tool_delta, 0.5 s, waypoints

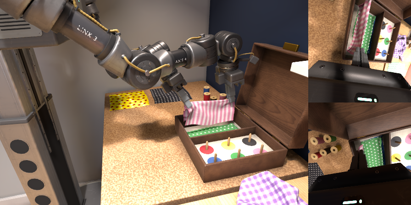R 264 338 691, 18 98 5, 19 2 -98, 2. L 101 338 663, 49 85 -20, 18 -33 -93, 2. Camera 461, -3 44 90, 100 6 0

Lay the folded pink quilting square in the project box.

R495532534504498501502 L482519540502498501502
